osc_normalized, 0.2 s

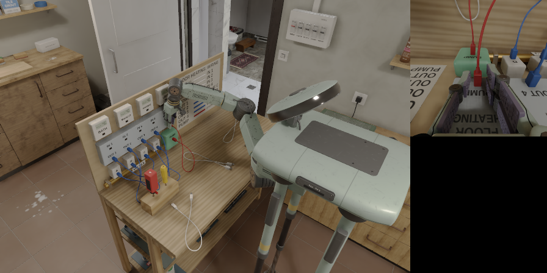R 828 -26 1006, 22 0 -98, -1 100 0, 27. Base. Camera -125 860 1919, 49 -62 -62, -78 -63 1

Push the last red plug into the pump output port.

[-0.007, -0.003, 0.011, 0.000, 0.000, 0.000, 0.54, 0.000, 0.000, 0.000]
